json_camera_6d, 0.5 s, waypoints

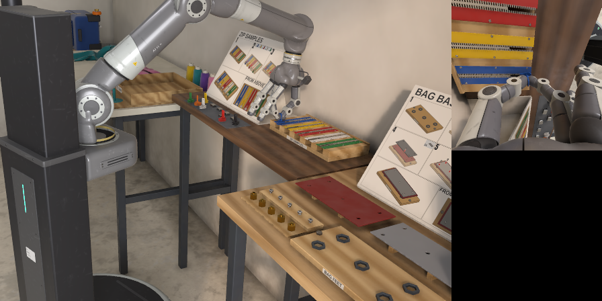R 186 -123 1675, -16 94 30, -86 2 -50, 0, tips 0 -9 174, 30 100 175, 0 10 178, -30 100 175. Camera 1406, 5 -93 -37
{"arm": {"position": [0.186, -0.123, 1.675], "rotation": [0.479, 0.342, -0.808, -0.863, 0.015, -0.505], "gripper": 0.000, "thumb": [0.000, -0.009, 0.174], "index": [0.030, 0.100, 0.175], "middle": [0.000, 0.010, 0.178], "ring": [-0.030, 0.100, 0.175]}}

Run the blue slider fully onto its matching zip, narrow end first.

{"arm": {"position": [0.203, -0.125, 1.683], "rotation": [0.480, 0.342, -0.808, -0.863, 0.017, -0.505], "gripper": 0.000, "thumb": [0.000, 0.008, 0.166], "index": [0.030, 0.100, 0.175], "middle": [0.000, -0.026, 0.156], "ring": [-0.030, 0.099, 0.175]}}
